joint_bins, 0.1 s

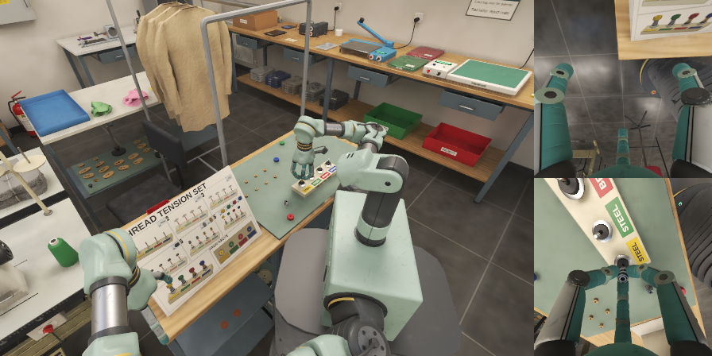R joints 103 106 -87 133 -130 130 73, 225 -479 894, 0 -1 -100, 5 100 -1, 12, tips 0 -14 146, 12 7 145, -12 7 145. L joints 114 39 -96 93 -112 121 -82, 505 214 1006, 0 0 -100, -9 -100 0, 142, tips 0 82 147, 71 -41 147, -71 -41 147. Torso joints 252. Base. Camera 149 420 1664, 19 -73 -66, -97 -23 -3

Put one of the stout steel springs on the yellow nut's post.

133 128 122 128 126 128 128 0 128 128 128 128 128 128 128 128 128 128 128 128 128 128 128 128 255 128 128 128 128 128 128 128 128 128 127 128 128 128
